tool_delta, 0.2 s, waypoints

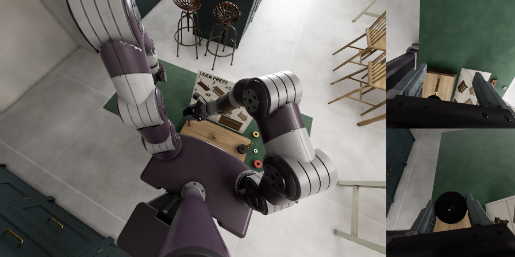R -28 627 333, -71 68 20, 28 0 96, 57. L -176 547 442, 0 100 0, 44 0 90, 92. Base. Camera 856, 0 93 36, 100 0 0

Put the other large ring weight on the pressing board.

R496500503500500500490 L500500500500500500500 B500500500
